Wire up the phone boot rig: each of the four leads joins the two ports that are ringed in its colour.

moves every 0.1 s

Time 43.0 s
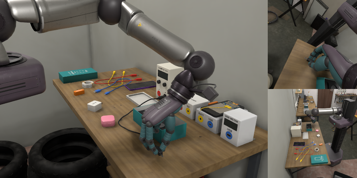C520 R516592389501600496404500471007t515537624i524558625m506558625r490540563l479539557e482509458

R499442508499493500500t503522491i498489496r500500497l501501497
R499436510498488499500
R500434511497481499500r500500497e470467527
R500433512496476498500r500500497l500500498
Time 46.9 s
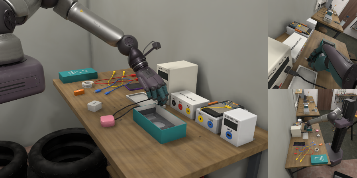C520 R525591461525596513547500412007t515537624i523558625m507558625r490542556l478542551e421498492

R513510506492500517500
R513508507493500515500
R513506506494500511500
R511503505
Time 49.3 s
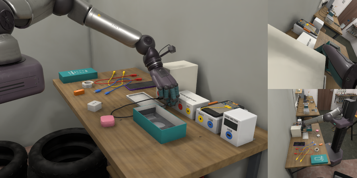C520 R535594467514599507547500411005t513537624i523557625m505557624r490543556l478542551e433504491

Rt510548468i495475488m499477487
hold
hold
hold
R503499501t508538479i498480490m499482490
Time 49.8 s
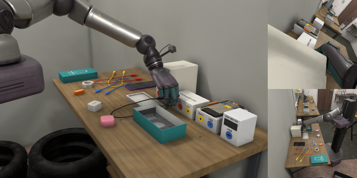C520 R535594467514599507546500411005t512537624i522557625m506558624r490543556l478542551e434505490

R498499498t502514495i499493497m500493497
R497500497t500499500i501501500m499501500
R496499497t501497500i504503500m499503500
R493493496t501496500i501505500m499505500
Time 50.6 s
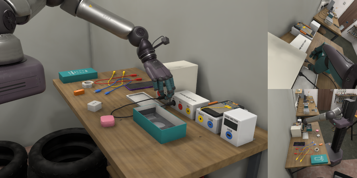C520 R528584466515598509551500414023t514528624i523566625m506566625r490541561l479540556e426496491

R476467509500475501500r500500504l500499502
R483481508499477501500m500499501r500500502l500500502
R492491504
Rr500500502
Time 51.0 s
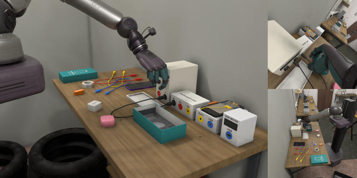C520 R522577468512599511569500428022t515529624i524565625m506565626r490541564l478539558e419483488

Rr500500502l500500501
Rr500499501l500500501
hold
Rt500496501i500506501m500496497
Rt500484503i498519503m499485485
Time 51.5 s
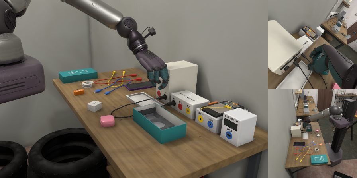C520 R522577468512599511569500428024t515527625i524568626m506563624r490540565l478539559e419482488

Rt500470502i495532501m499479468r500500501
Rt500465498i495533497m500483457
Rt500474496i494522495m501493468
hold
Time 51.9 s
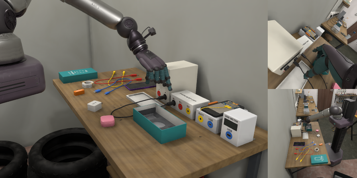C520 R522577468512599511569500428066t515491624i517602625m506543579r490540566l478540559e419483488

Ri497505498m500500495
Rm500501496
R499499499t500505501i499494500
R494497504501497500500t500511501i499488501
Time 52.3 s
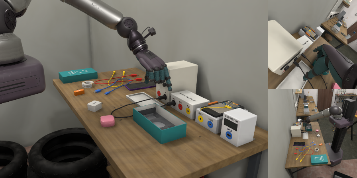C520 R522577469512599511569500428066t515491624i515600625m506544575r490540566l478540559e419483488

R489495510501492500500t500514501i500487500
R483495516500481500500t500512498i500488492
R481496518500471500500t500511492i500488485
R481498517500464500500t501513484i501489484
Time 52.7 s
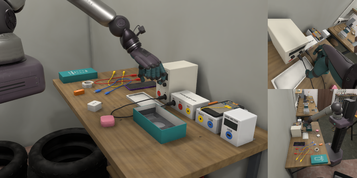C520 R516576474508599514585500447040t515508620i515581615m506544575r490540566l478540559e416474484

R483498515500461500500t501510485i502490490
R484498515500461500500t501511489i502490496
R484498516500461500500t501511496i501490499
R484497516500460500500t501508498i501495499
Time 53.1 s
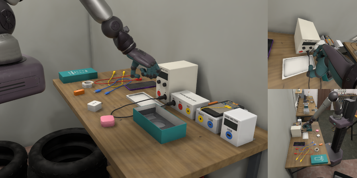C520 R510576480501599515600500492020t517522607i517569608m506544575r490540566l478540559e430455469

R484497516500460500500t501508500i501495500
R485497517501460499500t500503498i501494497m500500499r500500499
R485498517501460500500t500498500i500498500m500500499r499500500
R484498517501461500500t500501500m500499500
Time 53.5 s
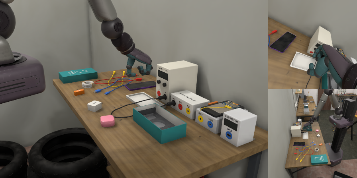C520 R504576486494599514592500540014t517525606i518565607m506544574r490540566l478540559e448446449

R484498516500461500500i500500501m500500501
R484499516500461500500t501512496i502489495m500500498r500500498l501500499
R484501515500460501500t500502500i500500501m500501500r501500500l501500500
R484502514500462501500
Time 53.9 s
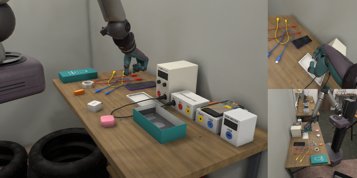C520 R498576492489599509563500578006t518532605i518561606m506544573r490540565l479540559e464447429

R486501513501463500500m500500501r500500501
R486500514501463500500
R487499515501463500500t500499500e558585419
R488499515501462500500e547592439
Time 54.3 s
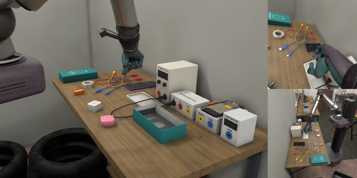C520 R492576497487599503523500597011t517529606i518565608m506544574r490540566l479540559e486466402

R486500516501461500500e535587464
R484502517501461500500e527580488
R483503517501461500500
R482505516500460500500
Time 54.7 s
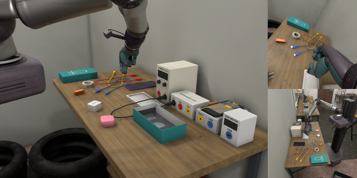C520 R487577502487599497476500597011t517528606i518565608m506544574r490540566l479540559e496494394

R482506516500460500500
R482508516500460500500
R482511517500461500500
R481517517500466500500e502529546
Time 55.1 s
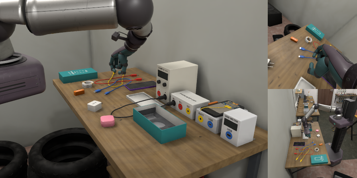C520 R481580508490599492434500575011t517528606i518565608m506544574r490540566l479540559e499508406

R480524518500473500500e500527543
R483526515501483499500e498523532
R487524511e498517520
R493516505
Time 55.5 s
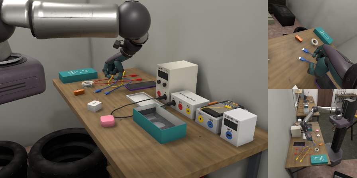C520 R476589513492599490420500560011t517528606i518565608m506544574r490540566l479540559e499516418

R497509501500499500500
R499502500
hold
hold
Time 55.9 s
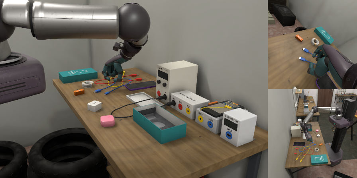C520 R476590513492599490420500560011t517528606i518565608m506544574r490540566l479540559e498517419

R496505497500499500500
R492511494500498500500
R488520492500495500500
R487525492500494500500
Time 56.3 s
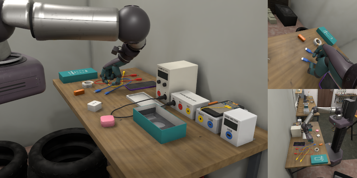C520 R473595511492599490418500557011t517528606i518565608m506544574r490540566l479540559e498519419

R489526493500494500500
R492524495
R496520497500498500500
R498514498
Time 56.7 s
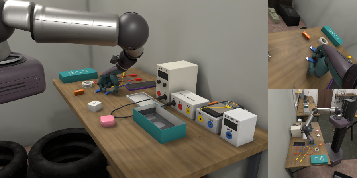C520 R471603510493599489415500553011t517528606i518565608m506544574r490540566l479540559e498523420

R499508499e499508502
Re499506500
hold
hold
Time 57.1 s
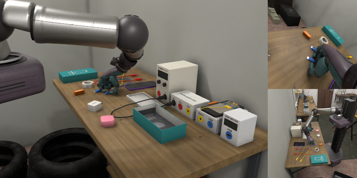C520 R471604510493599489415499553011t517528606i518565608m506544574r490540566l479540559e498525421

Ri499501500
Rt500505500i500495500
R500500499
R499498499
Ri500495500
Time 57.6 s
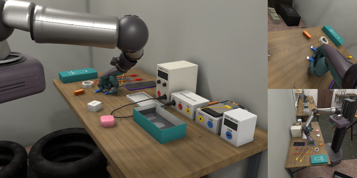C520 R471604510493599489415500553005t517533606i518561608m506544574r490540566l479540559e498525420

Ri500495500
R500498499t500501500
Rt501503498i501496497
Rt502514492i503487491m500500498r500500497l500500498
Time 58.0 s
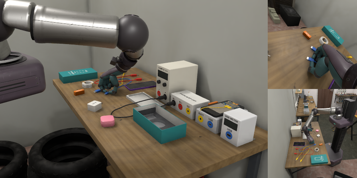C520 R471604510493599489415500553003t517533606i518558608m506544574r490540566l479540559e498524420

R500498500t503524484i505479483m500500497
R500490499t504525483i506477482m500500497r500500497l500500497
R500480499t503527482i506475481m500500497r500500497
R500464496i506474480m500500497r500500497l501501498
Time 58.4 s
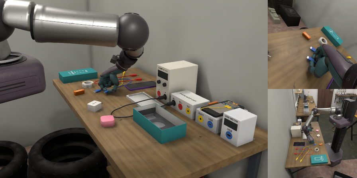C520 R471601510493599489415500553002t519534606i518558608m506544570r490540563l479540556e498523420

R501452494500503500500t502527481m500500497r500500497l501501498
R503441491499509500500m500500497r500500497l500501498
R504435490499515501500e502463472
R505432489499524501500t503526480i506474478m500500497r500501497l500500498e499459463
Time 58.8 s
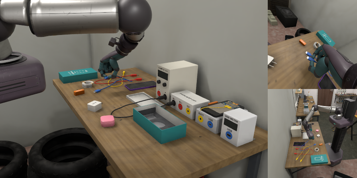C520 R472582508492599489420500560001t518535607i518558609m506544567r490540559l479541554e499510414

R505433488499531502500
R505436487499537502500m500500497l500501498
R505437487499539503500
R506439485499540503500m500501498r500501499e475436458
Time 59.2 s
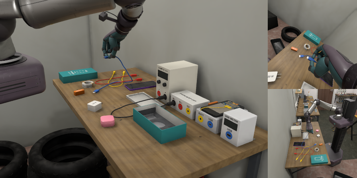C520 R474559504486599493451500587001t518535606i519559609m506544564r490541557l478542552e496492398

R507441482500541503500e467435459
R509443477500541503500e458433458
R511447471500541503500i506473478r499501499l500500499
R515458462501541503500
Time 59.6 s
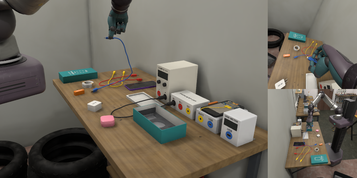C520 R477539497481598501499499600001t518535606i519559609m506545562r490542556l478542551e483468383

R519470454501541503500
R524486448501540503500
R527499446501540503500
R530509447502540502500
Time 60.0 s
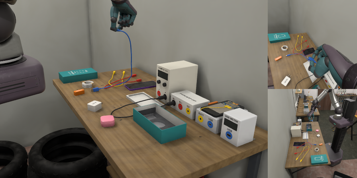C520 R486532480481597512547498588001t518535606i519559609m506545562r490542556l478542551e460449371

R531514448502541502500
R533518450502541501500
R533520453501540501500
R529518460501534500500
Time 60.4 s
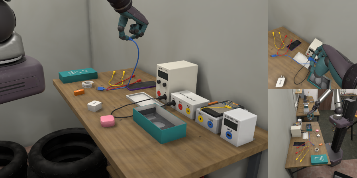C520 R498538464487597522583498556001t518535606i519559609m506545562r490542556l478542551e441436379

R524515468501528500500
R520513473501524500500
R519511476501522500500
R517510478501520499500
